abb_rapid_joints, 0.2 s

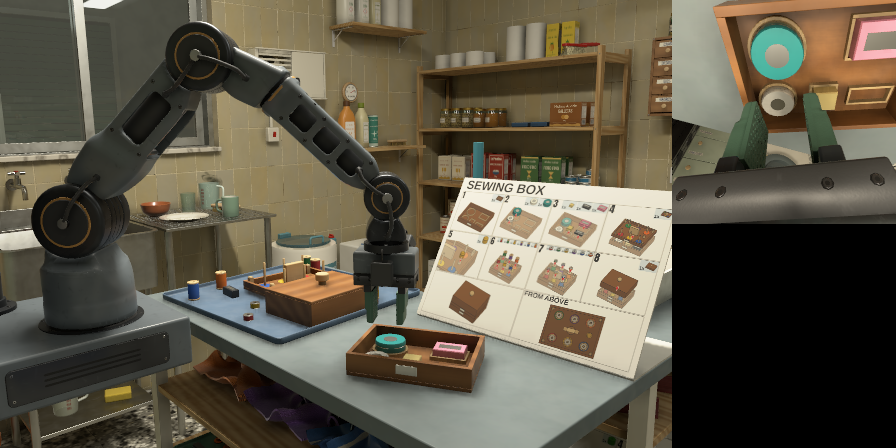R joints 43 35 99 0 46 -77, 407 -326 84, 0 0 -100, 56 -83 0, 35. Torso joints 540. Base. Camera -229 -947 381, 64 75 -17, 76 -65 -2
MoveAbsJ [43.1,35.0,99.1,-0.5,45.9,-77.0], vmax, fine, tool0;
g_MoveTo 35.3;
Set_torso [540.2];
Set_base [0.0,0.0,0.0];

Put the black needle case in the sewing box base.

MoveAbsJ [37.9,29.7,107.5,-0.4,43.1,-77.4], vmax, fine, tool0;
g_MoveTo 36.1;
Set_base [0.1,0.0,0.0];
